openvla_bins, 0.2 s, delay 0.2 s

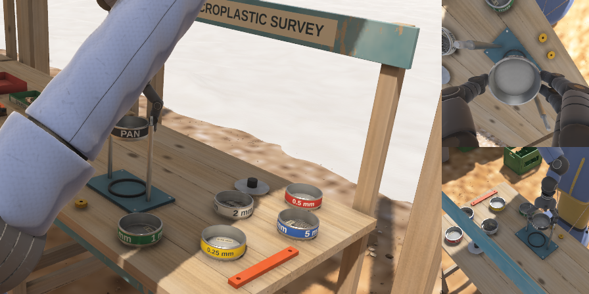R -243 -65 1360, -9 93 36, -100 -8 -4, 96, tips 0 -62 176, 15 56 178, -15 57 178. Base. Camera 652, 9 -93 -36

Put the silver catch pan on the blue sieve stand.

125 157 139 128 128 128 137 128 128 128 128 128 128 128 128 128 128 128 128
